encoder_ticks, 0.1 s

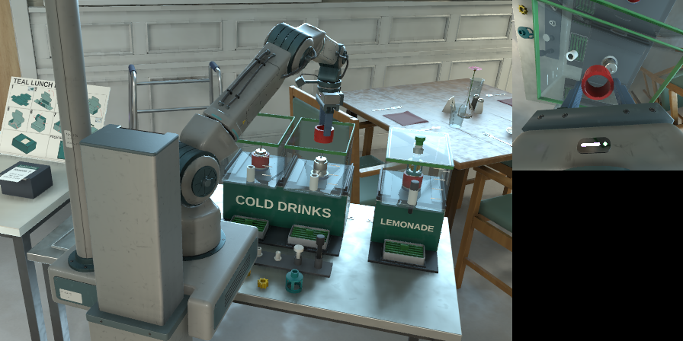R joints 26 52 22 60 -18 71 -120, 693 -174 1050, -1 1 -100, 92 40 0, 56. Torso joints 598. Base. Camera -857 -427 1620, 87 26 -42, 30 -95 3
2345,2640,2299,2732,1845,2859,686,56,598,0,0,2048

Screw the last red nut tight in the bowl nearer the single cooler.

2315,2722,2301,2632,1825,2869,641,46,598,0,0,2048
